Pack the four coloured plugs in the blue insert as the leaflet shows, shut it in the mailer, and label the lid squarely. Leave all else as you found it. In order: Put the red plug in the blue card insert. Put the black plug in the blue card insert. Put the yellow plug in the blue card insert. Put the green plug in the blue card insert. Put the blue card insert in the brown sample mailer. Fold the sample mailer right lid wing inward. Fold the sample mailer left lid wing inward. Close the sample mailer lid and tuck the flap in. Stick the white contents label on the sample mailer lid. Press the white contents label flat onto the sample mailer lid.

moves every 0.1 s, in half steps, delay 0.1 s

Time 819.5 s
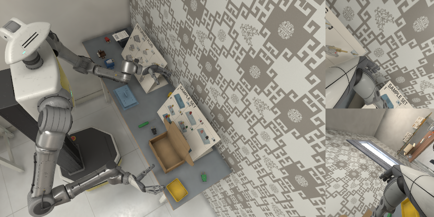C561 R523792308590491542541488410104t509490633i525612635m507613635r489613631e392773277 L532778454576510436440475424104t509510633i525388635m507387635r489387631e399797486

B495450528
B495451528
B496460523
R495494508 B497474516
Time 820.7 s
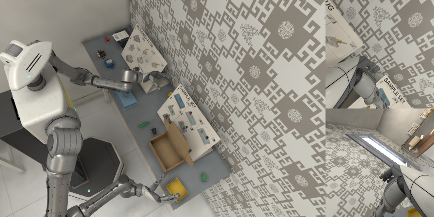C561 R539793297586491551550488414104t509490633i525612635m507613635r489613631e413773254 L534778444582511444447476419104t509510633i525388635m507387635r489387631e398797463

hold
hold
hold
Li499500500m500502500
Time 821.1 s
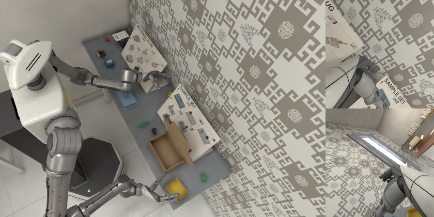C561 R539793298586491551550488414104t509490633i525612635m507613635r489613631e413773254 L533778444582510444447476419104t509510633i525388635m507387635r489387631e398797463

Li497500500m499521498r499511501
Li494500500m498547484r499545493
Li493500500m500558458r500563468
Lm501541454r501553444
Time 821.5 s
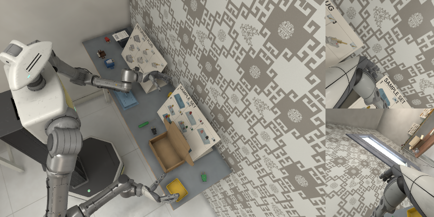C561 R539793298586491551550488414104t509490633i525612635m507613635r489613631e413773254 L534778444582510444447476419088t509510633i520388635m505424626r487418629e398797463

Li497500500m502517467r502524450
hold
Lm500501493r500500492
Lt500498501i500503501m500500495r500500498
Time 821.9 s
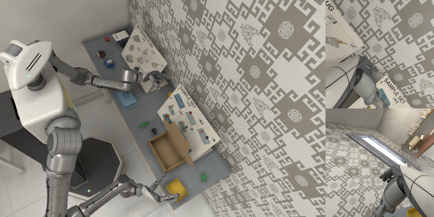C561 R539793298586491551550488414104t509490633i525612635m507613635r489613631e413773254 L534778444582510444447476419073t509510633i516388634m507453584r489457573e398797463

L488500501502500500500t501494501i500507501
L474504500504502502500t501491501i500510501
L452510501510504507500t502490500i500510500
L430516501515506511500t501493500i500510500
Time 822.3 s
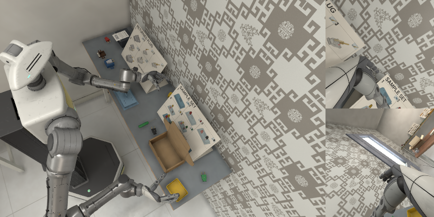C561 R539793298586491551550488414104t509490633i525612635m507613635r489613631e413773254 L530779444581513443447477419062t510504634i516397636m507453580r489457572e396798464

L409522507519508515500i500510500e431484563
L394526518523510520500t501498499i500511500e418472580
L389528534526510522500t501494500i500504500e413456592
L392530548528512522500t502491500i500504500
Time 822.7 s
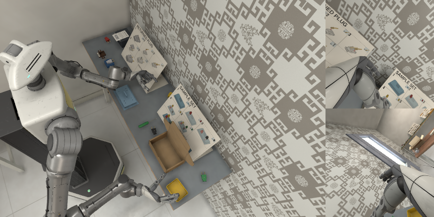C561 R539793298586491551550488414104t509490633i525612635m507613635r489613631e413773254 L511785446576531442445482418049t511497634i516410636m507453580r489457572e381795476

L397530561528512522500t502490500i500503500
L401528569528514524500t500501500i500502500r500500499e417418594
L406528575530512524500t500489499i501515498m500500498r500500498e423404593
L414526584530512524500t500501500i500501500m500501500r500500499
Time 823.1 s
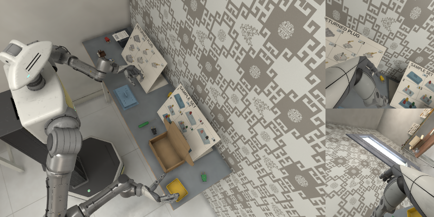C561 R539793298586491551550488414104t509490633i525612635m507613635r489613631e413773254 L489792459564554446441490420040t512490634i516413636m507453580r489457571e363782494

L421524591530512524500t500498500m500500501
L427522597528512524500t499500500i500496501m500500501r500500501e445384568
L429520599528512524500i500498500e454382559
L431520599530512522500i500499500e458386547
